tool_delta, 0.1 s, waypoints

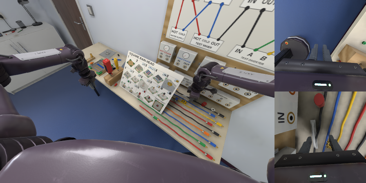R 405 589 369, 18 98 7, -39 14 -91, 54. L -336 548 440, 0 100 0, 33 0 95, 14. Base. Camera 630, 0 81 58, 100 0 0

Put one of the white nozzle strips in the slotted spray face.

R501500503500500499500 L500500500499500500500 B500500500
